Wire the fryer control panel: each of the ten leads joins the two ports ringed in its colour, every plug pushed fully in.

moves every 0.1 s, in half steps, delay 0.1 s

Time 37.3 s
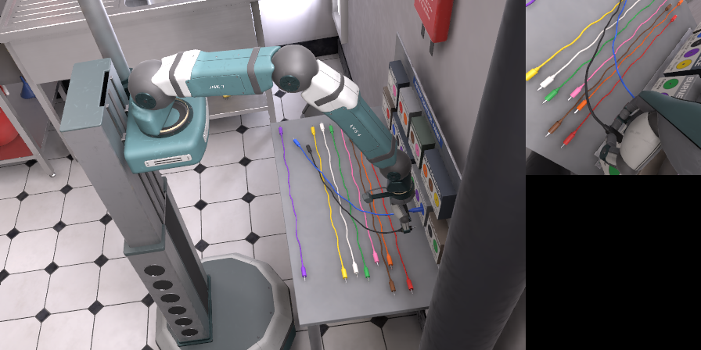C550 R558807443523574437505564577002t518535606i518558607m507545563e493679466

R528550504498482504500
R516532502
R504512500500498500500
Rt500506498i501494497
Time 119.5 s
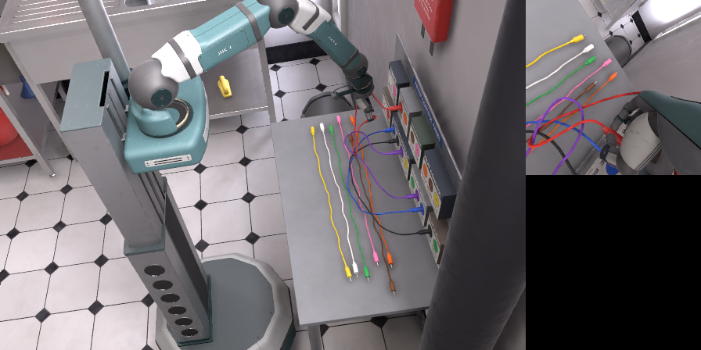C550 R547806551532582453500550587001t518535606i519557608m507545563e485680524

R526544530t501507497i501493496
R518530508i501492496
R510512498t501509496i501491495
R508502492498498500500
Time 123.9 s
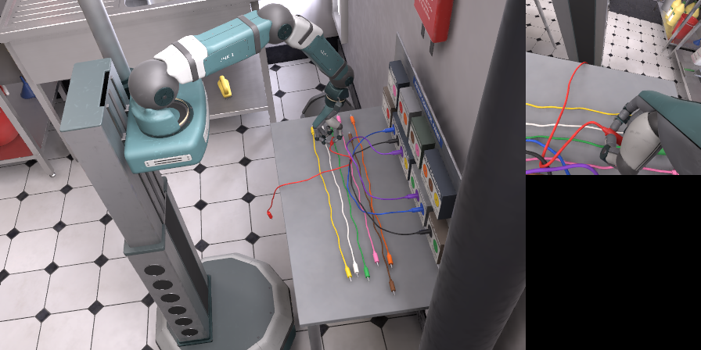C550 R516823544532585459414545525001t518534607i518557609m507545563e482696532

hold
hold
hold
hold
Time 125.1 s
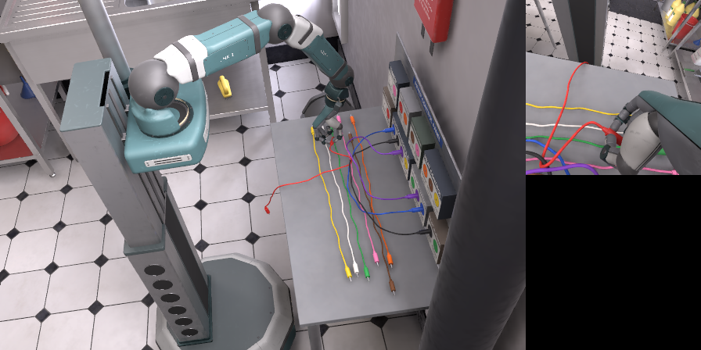C550 R516823544532585459414545525001t518534607i518557609m507545563e482696532

hold
hold
hold
hold
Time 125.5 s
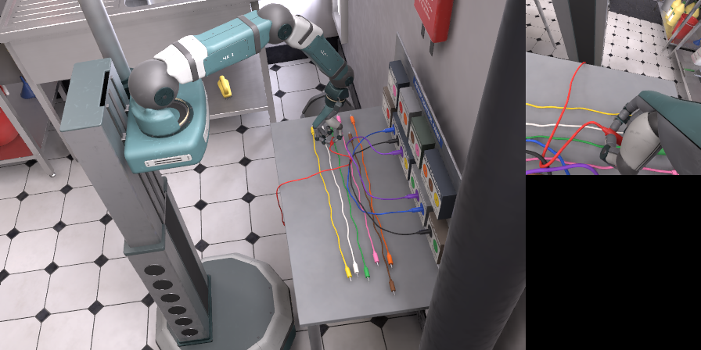C550 R516823544532585459414545525001t518534607i518557609m507545563e482696532

hold
hold
hold
hold
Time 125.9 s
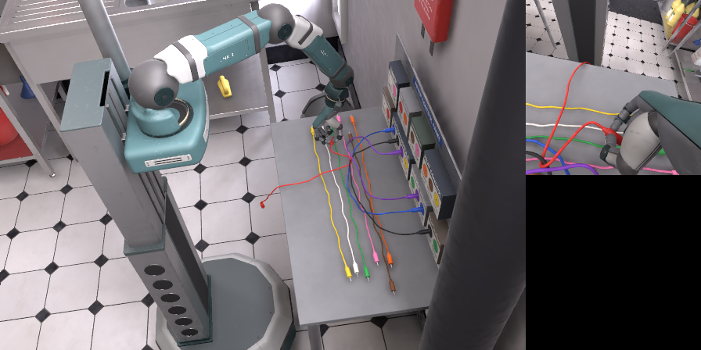C550 R516823544532585459414545525001t518534607i518557609m507545563e482696532

hold
hold
hold
hold
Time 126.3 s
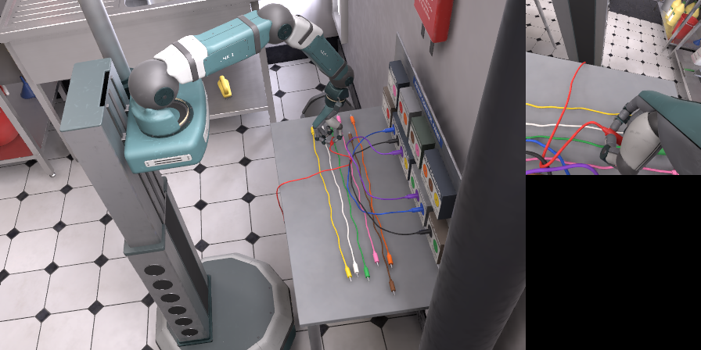C550 R516823544532585459414545525001t518534607i518557609m507545563e482696532

hold
hold
hold
hold
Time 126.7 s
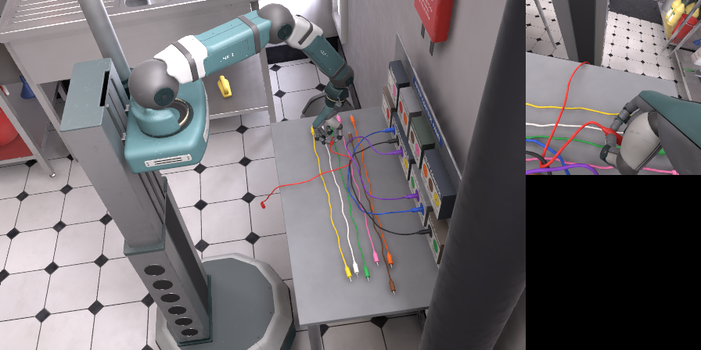C550 R516823544532585459414545525001t518534607i518557609m507545563e482696532

hold
hold
hold
hold
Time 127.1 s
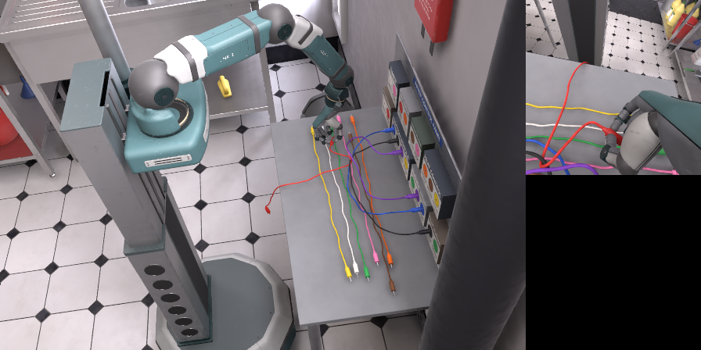C550 R516823544532585459414545525001t518534607i518557609m507545563e482696532

hold
hold
hold
hold
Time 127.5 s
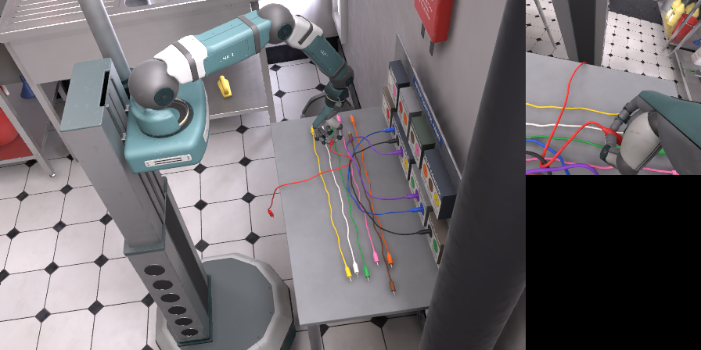C550 R516823544532585459414545525001t518534607i518557609m507545563e482696532

hold
hold
hold
hold
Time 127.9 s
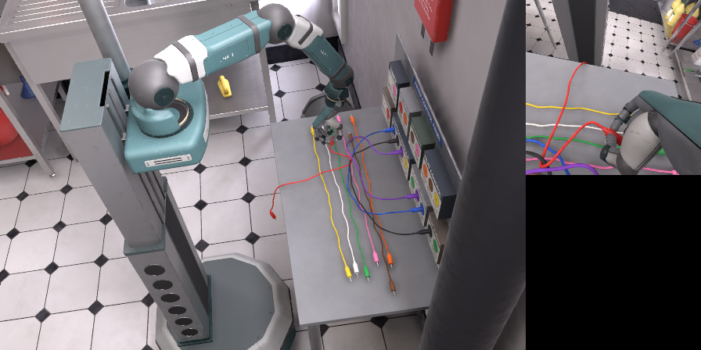C550 R516823544532585459414545525001t518534607i518557609m507545563e482696532

hold
hold
hold
hold
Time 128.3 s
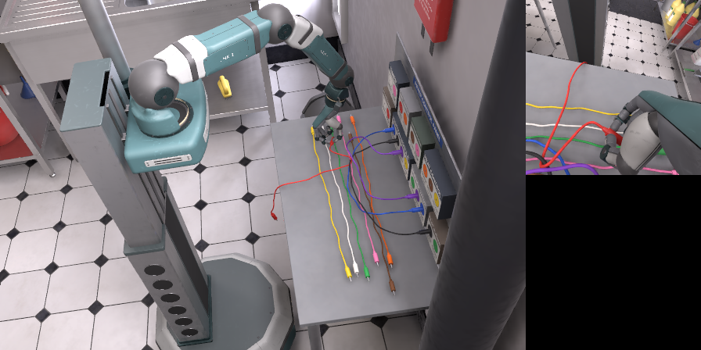C550 R516823544532585459414545525001t518534607i518557609m507545563e482696532

hold
hold
hold
hold
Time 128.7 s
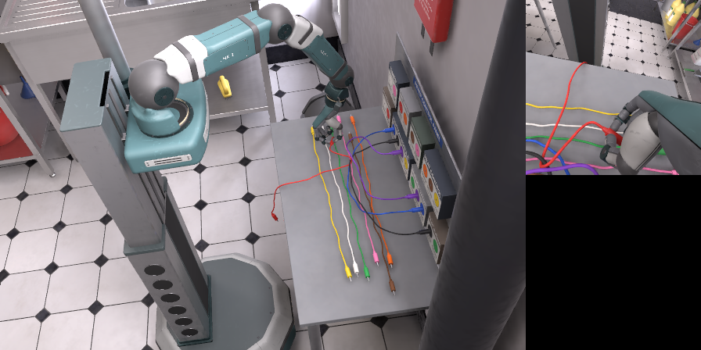C550 R516823544532585459414545525001t518534607i518557609m507545563e482696532

hold
hold
hold
hold
R482500524498490504500
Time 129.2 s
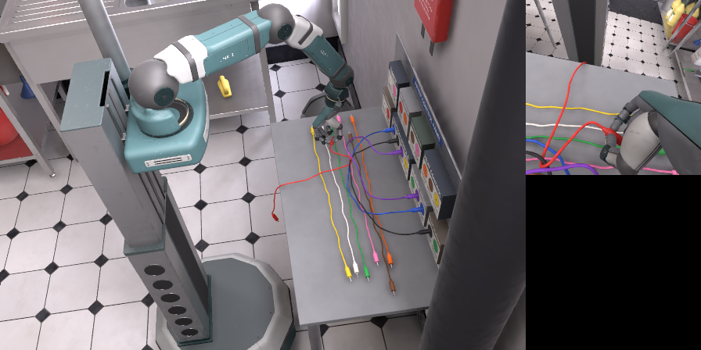C550 R516823544532585459414545525001t518534607i518557609m507545563e482696532

R464502548498480508500
R454504562496474508500
R452504564496472508500t502505498i501495496m500500501
R450506560496472510500
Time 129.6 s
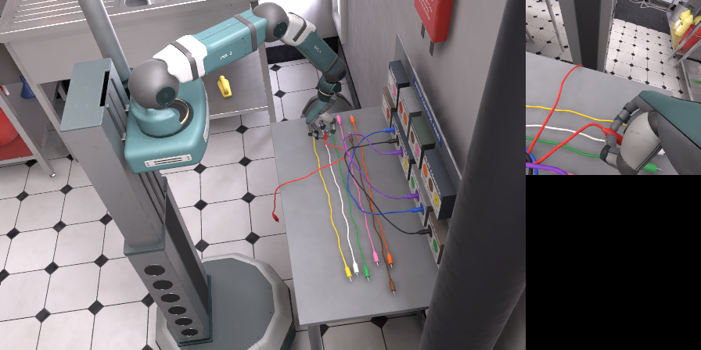C550 R510824553533586461410541513001t517534607i519557609m507545563e477698538

R450506558496474510500i501494496
R448508558496474510500t500508496m500500499
R446510556496474508500t500509496i501493496
R446512552496474510500
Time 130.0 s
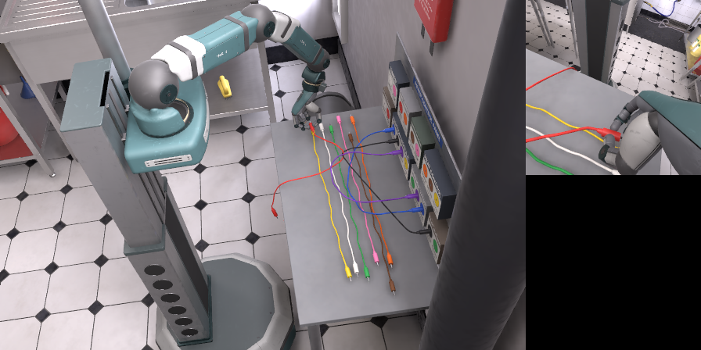C550 R497825569535587466406533490002t519534607i518556608m507545564e466706549

R448512550496474510500t500510495i501492495
R448514548496476508500i502492495
R448514544496476508500
R452514538496478508500
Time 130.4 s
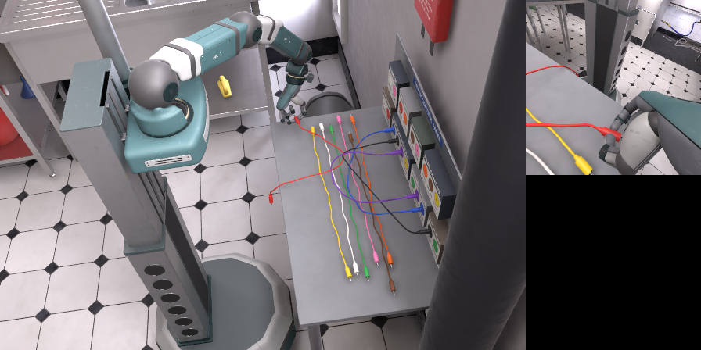C550 R486828579535589469408527473001t519534607i518556608m507545563e458713553

R460512532496482506500
R476508518498490504500
Rt500507497i501494497
Rt499506497i500494497m500501499
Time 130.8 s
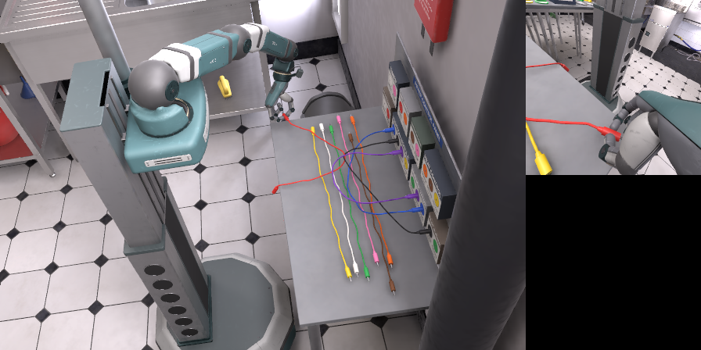C550 R477830586535589472411522460001t519534607i519556608m507545563e450723555

Rt500505498i500496498
Rm500500501
hold
R502502498
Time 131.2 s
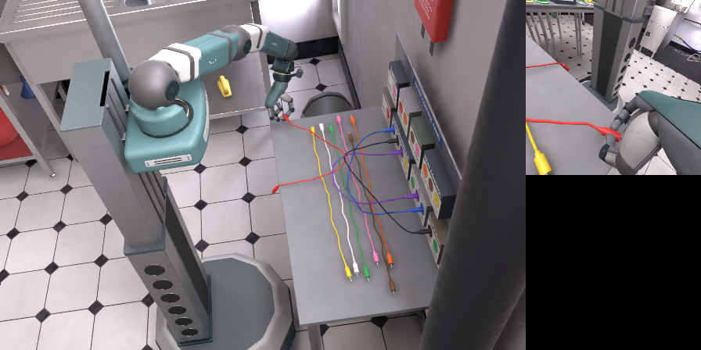C550 R478830586535589472411522460002t519534607i519557609m507545563e450723555

R504514486504494504500
R508526476510488506500
R510532474510488506500
R508534478506492506500t500505497i501495497
